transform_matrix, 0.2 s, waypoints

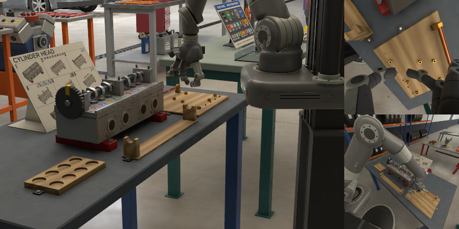R 330 -462 107, 2 -4 -100, 53 -85 4, 22, tips 0 -24 158, 30 122 159, 0 21 160, -30 123 158. Base. Camera 327 1646 614, 3 -96 -29, -100 -3 -1
matrix: 0.850 0.527 0.016 0.330 0.527 -0.849 -0.037 -0.462 -0.006 0.040 -0.999 0.107; gripper: 0.022; thumb: 0.000 -0.024 0.158; index: 0.030 0.122 0.159; middle: 0.000 0.021 0.160; ring: -0.030 0.123 0.158
base: 0.000 0.000 0.000

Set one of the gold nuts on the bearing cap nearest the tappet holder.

matrix: 0.691 0.722 0.036 0.293 0.722 -0.690 -0.038 -0.507 -0.003 0.052 -0.999 0.081; index: 0.030 0.126 0.156; ring: -0.030 0.126 0.156
